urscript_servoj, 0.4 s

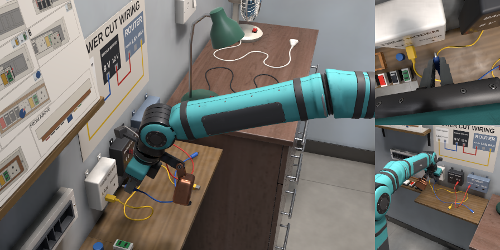R joints -14 6 102 -5 50 -167, 773 157 115, 39 2 -92, 5 -100 0, 11. Base. Camera 311 923 921, 30 -76 -57, -93 -37 0
servoj([-0.2380, 0.1010, 1.7776, -0.0931, 0.8706, -2.9120])
rq_move(230)
set_base([0.000, 0.000, 0.0000])

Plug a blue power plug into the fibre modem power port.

servoj([-0.2332, 0.1259, 1.7451, -0.0783, 0.9060, -2.9334])
rq_move(242)
